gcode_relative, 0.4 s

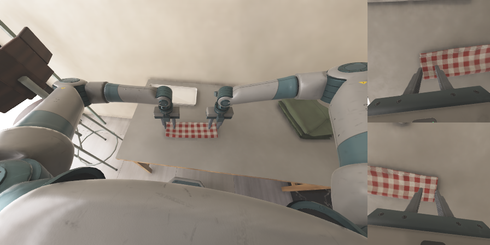R 519 -118 47, 0 0 -100, 14 -99 0, 41. L 483 147 47, 0 0 -100, 13 -99 0, 43. Base. Head 8 58. Camera 124 10 698, 52 7 -85, 14 -99 0

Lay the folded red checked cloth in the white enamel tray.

T1 G91 G1 X0.6 Y0.3 Z-20.5
T2 G91 G1 X0.9 Y-0.9 Z-19.9
